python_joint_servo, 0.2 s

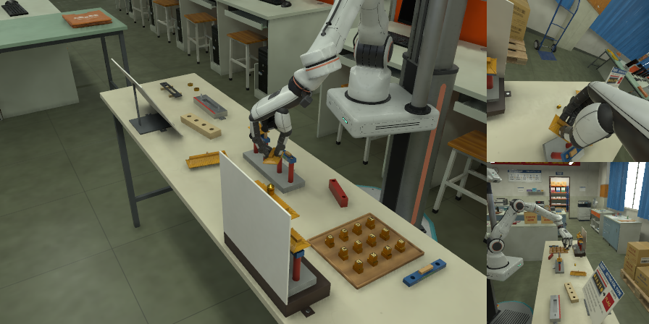R joints -52 29 88 -60 77 74, 531 417 156, -8 -3 -100, 88 -47 -5, 7, tips 21 50 177, 33 79 178, 8 78 179, -14 60 80, -31 59 73. Torso joints 476. Base. Camera 788 1483 781, -14 -84 -52, -98 18 -2
arm.servo_j([-0.910, 0.510, 1.529, -1.040, 1.346, 1.293])
arm.gripper.move(0.007)
arm.move_thumb(0.021, 0.050, 0.177)
arm.move_index(0.033, 0.079, 0.178)
arm.move_middle(0.008, 0.078, 0.179)
arm.move_ring(-0.014, 0.060, 0.080)
arm.move_little(-0.031, 0.059, 0.073)
torso.move(0.476)
base.move(0.000, 0.000, 0.000)

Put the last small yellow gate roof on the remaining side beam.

arm.servo_j([-0.894, 0.432, 1.613, -0.986, 1.230, 1.179])
arm.gripper.move(0.000)
arm.move_thumb(0.022, 0.065, 0.172)
arm.move_index(0.032, 0.073, 0.176)
arm.move_middle(0.008, 0.071, 0.175)
arm.move_ring(-0.015, 0.060, 0.079)
